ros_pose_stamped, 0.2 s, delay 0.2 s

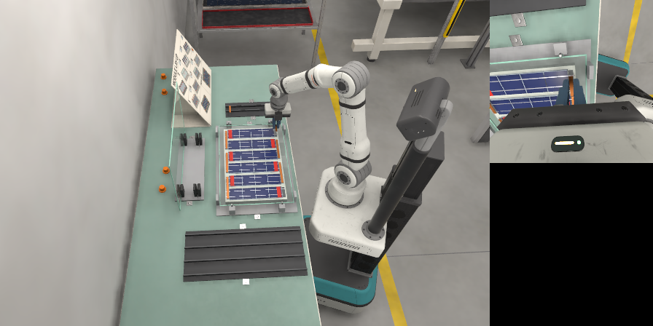R 421 -200 68, 0 0 -100, -94 -35 0, 7. Base. Camera 203 972 1322, 18 -58 -79, -95 -30 0
pose: {position: {x: 0.4213, y: -0.2003, z: 0.0682}, orientation: {x: -0.822, y: 0.570, z: -0.001, w: 0.001}}
gripper: {position: 0.0075}
base: {forward: 0.0000, left: 0.0000, turn_left: 0.000}

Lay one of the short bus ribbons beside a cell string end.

pose: {position: {x: 0.4214, y: -0.1999, z: 0.0573}, orientation: {x: -0.822, y: 0.570, z: -0.001, w: 0.001}}
gripper: {position: 0.0071}
base: {forward: 0.0002, left: 0.0000, turn_left: 0.000}
